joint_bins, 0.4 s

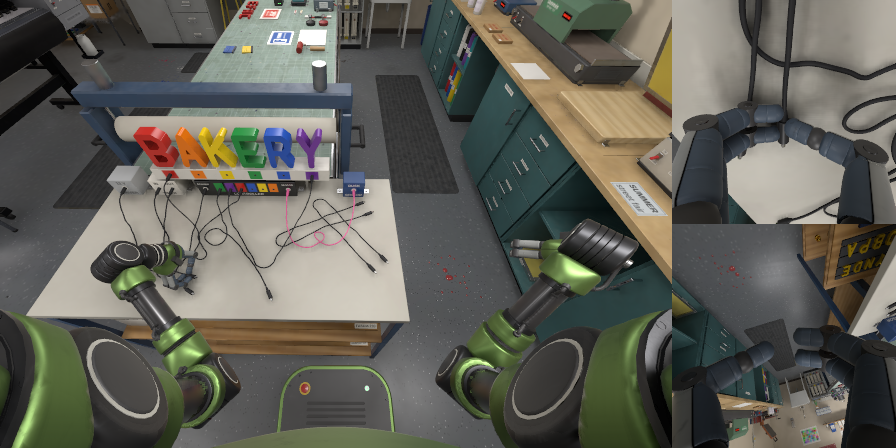R joints 43 7 134 -11 -104 -120, 423 -486 162, 49 11 -86, 11 98 19, 18, tips 0 -18 130, 12 17 130, -12 17 130. L joints 44 4 110 36 -94 128, 427 457 2, -2 -6 -100, 95 -31 0, 2, tips 0 9 126, 12 -9 130, -12 -10 131. Torso joints 572. Base. Head 0 55. Camera 105 0 747, 57 0 -82, 0 -100 0

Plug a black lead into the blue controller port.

128 128 128 128 128 128 36 128 128 128 128 128 128 128 128 128 128 128 128 128 128 128 0 128 135 133 128 123 130 128 122 131 128 128 128 128 128 128
